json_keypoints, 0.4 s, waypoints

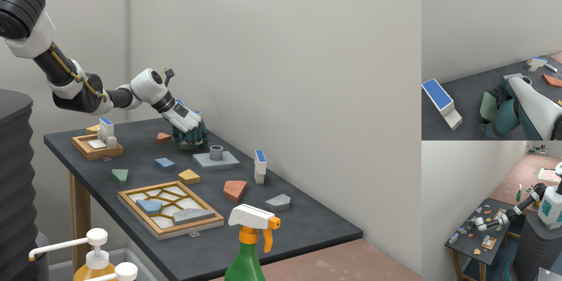R 621 -341 20, 34 -1 -94, -4 -100 0, 48, tips 15 4 124, 15 90 126, 6 44 74, -10 40 66, -22 39 60. Camera -1172 -1013 764, 88 30 -36, 34 -94 4
{"arm": {"points": [580.4, -339.8, 132.5, 622.8, -307.1, 19.9, 620.2, -375.0, 19.7], "thumb": [15.1, 3.8, 124.4], "index": [15.0, 89.6, 125.7], "middle": [6.2, 44.0, 73.8], "ring": [-9.7, 40.3, 65.7], "little": [-21.7, 39.4, 59.6]}}

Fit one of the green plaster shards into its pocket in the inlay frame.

{"arm": {"points": [580.0, -339.2, 132.3, 622.6, -312.9, 19.7, 620.2, -368.8, 19.6], "thumb": [15.2, 12.4, 124.4], "index": [15.0, 81.7, 125.7], "middle": [6.2, 43.9, 73.4], "little": [-21.6, 39.5, 59.2]}}
